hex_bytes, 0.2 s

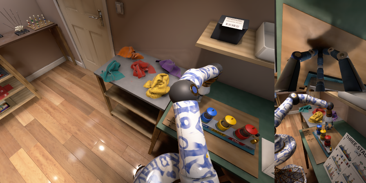R 397 656 466, 0 100 0, 74 0 -67, 18, tips 0 -16 147, 15 8 147, -15 9 147. Base. Camera 683, 0 78 63, 100 0 0

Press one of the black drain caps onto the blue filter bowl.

800800800800800800EFD8008368017C17ED8038307ED801800800800
